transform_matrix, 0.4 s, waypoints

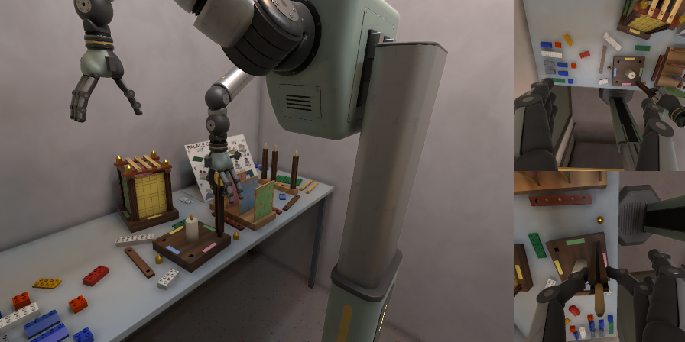R 388 37 217, -5 2 -100, -100 0 5, 17, tips 0 -20 144, 23 77 145, 0 14 145, -23 77 145. L 503 313 497, 1 0 -100, 0 -100 0, 126, tips 0 76 145, 23 -74 147, 0 -74 147, -23 -74 147. Base. Camera -227 610 604, 58 -74 -34, -77 -63 4
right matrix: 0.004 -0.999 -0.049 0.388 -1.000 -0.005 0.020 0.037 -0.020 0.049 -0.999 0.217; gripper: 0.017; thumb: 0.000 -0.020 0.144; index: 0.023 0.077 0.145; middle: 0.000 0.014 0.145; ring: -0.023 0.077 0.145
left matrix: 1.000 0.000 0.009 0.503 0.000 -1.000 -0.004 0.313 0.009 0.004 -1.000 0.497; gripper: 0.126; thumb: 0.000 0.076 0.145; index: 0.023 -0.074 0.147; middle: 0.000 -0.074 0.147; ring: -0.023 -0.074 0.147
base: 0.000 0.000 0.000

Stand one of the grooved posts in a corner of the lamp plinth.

right matrix: 0.004 -0.999 -0.049 0.387 -1.000 -0.005 0.019 0.037 -0.019 0.049 -0.999 0.199; gripper: 0.001; thumb: 0.000 0.000 0.136; index: 0.023 0.078 0.145; middle: 0.000 -0.015 0.130
